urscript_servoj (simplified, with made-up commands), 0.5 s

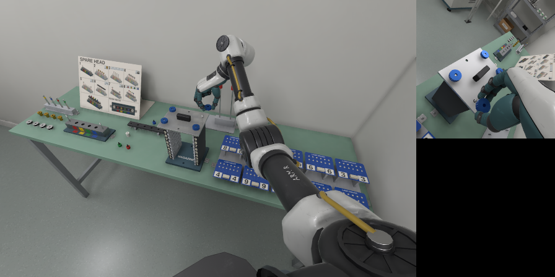R joints 58 22 65 51 -107 -56, 597 -321 279, 0 0 -100, 47 88 0, 20, tips 14 27 125, 24 61 126, 7 63 125, -10 43 56, -22 42 51. Torso joints 413. Base. Head -28 45. Camera 68 -42 713, 62 -33 -71, -47 -88 0
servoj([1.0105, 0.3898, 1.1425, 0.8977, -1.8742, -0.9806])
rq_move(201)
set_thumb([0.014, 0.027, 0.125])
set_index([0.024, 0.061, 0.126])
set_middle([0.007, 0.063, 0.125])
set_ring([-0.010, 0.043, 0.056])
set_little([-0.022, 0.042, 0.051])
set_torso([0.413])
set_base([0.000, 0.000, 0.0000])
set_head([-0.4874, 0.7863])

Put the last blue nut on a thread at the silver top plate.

servoj([1.0302, 0.3383, 1.0503, 0.8503, -1.8399, -1.0689])
rq_move(241)
set_thumb([0.017, 0.044, 0.121])
set_index([0.022, 0.051, 0.123])
set_middle([0.006, 0.057, 0.122])
set_little([-0.021, 0.042, 0.050])
